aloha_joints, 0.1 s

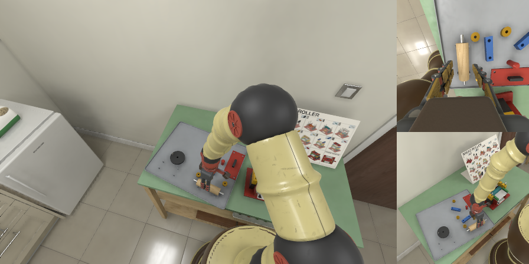R joints -16 7 45 110 0 18 -43, 417 113 89, 0 0 -100, 86 -51 0, 54. Torso joints 349. Base. Camera 49 189 974, 62 -4 -79, -6 -100 0
[-0.282, 0.131, 0.779, 1.913, -0.004, 0.317, -0.746, 0.41, 0.349, 0.000, 0.000, 0.000]

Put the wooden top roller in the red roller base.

[-0.282, 0.152, 0.796, 1.905, 0.004, 0.286, -0.761, 0.41, 0.349, 0.000, 0.000, 0.000]
